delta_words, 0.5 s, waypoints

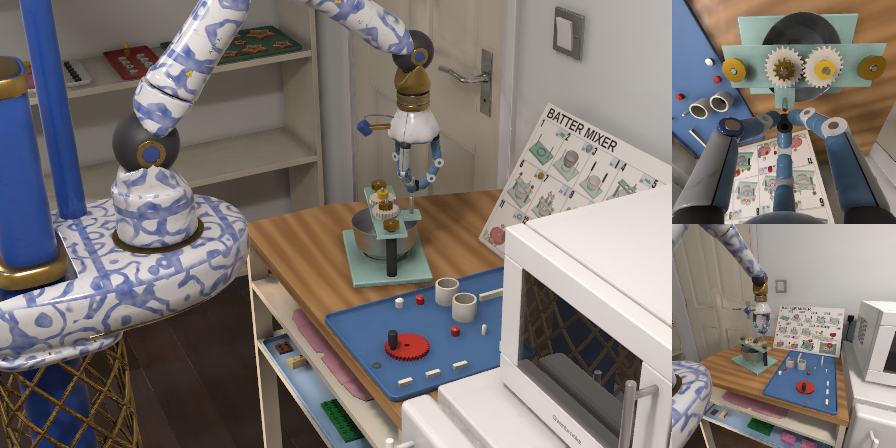R 114 782 1695, 0 100 -1, 43 1 90, 12, tips 0 -13 146, 13 6 146, -12 8 146. Base. Camera 1753, -2 45 89, 100 4 0

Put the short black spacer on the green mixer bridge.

R left 5 down 11 tipaway 0 close 12t500510495i485494492m512492493 B500501500
